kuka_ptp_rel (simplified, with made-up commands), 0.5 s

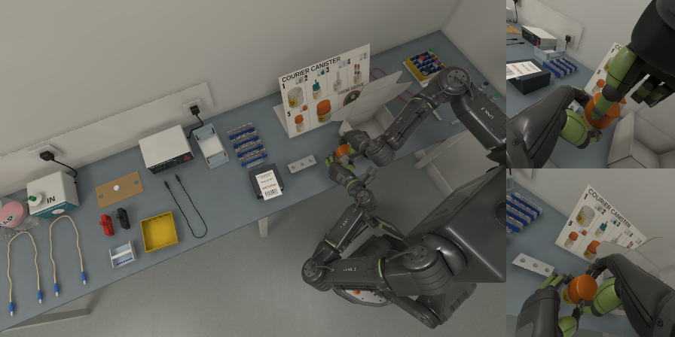R joints 100 6 -102 106 64 -100 125, 440 20 204, 3 -2 -100, 91 -42 4, 50, tips 17 12 124, 25 77 126, 6 77 126, -10 43 56, -22 42 51. L joints 30 38 -67 131 -13 -69 135, 437 29 149, 44 -73 -52, -85 -52 2, 48, tips 13 -15 124, 24 -78 126, 6 -78 125, -10 -43 56, -22 -42 51. Torso joints 453. Base. Camera 264 553 1183, 32 -20 -93, -62 -79 -4

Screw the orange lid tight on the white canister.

R: PTP_REL {A1 0.27, A2 1.90, A3 -0.54, A4 2.57, A5 -2.79, A6 3.42, A7 -4.54}
R: GRIP(63.6)
R: SET_thumb({thumb_x 0.4, thumb_y -28.5, thumb_z 3.1})
R: SET_index({index_x 1.0, index_y 19.5, index_z 1.5})
R: SET_middle({middle_x 0.5, middle_y 20.0, middle_z 3.0})
R: SET_ring({ring_x 0.2, ring_y -1.2, ring_z 2.1})
R: SET_little({little_x -0.4, little_y -1.0, little_z 1.1})
L: PTP_REL {A1 0.03, A2 -0.10, A3 -0.03, A4 -0.02, A5 -0.01, A6 -0.09, A7 -0.05}
L: GRIP(33.0)
